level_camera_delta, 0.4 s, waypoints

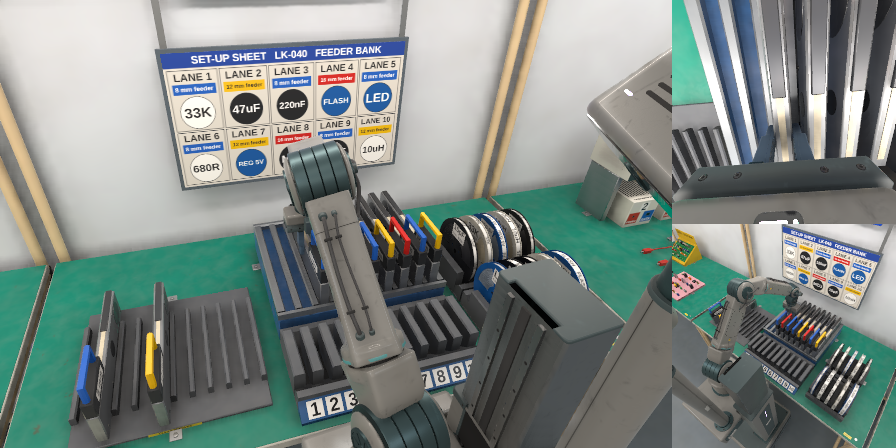R -51 727 914, 0 100 1, 96 0 29, 22. Base. Camera 827, 2 58 81, 100 -3 0

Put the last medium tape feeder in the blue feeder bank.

R501500498499500500515 B500500500
